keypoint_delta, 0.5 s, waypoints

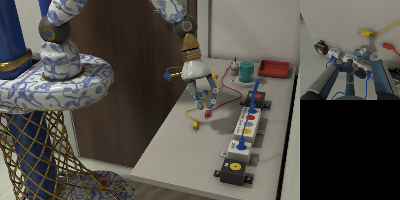R 128 614 1024, 17 91 -38, 67 18 72, 29, tips 0 29 102, 17 10 146, -17 10 147. Base. Camera 712, -3 49 87, 100 6 0

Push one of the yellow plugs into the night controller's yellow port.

R508519571476468459437498460t500500499i501500500m500500500
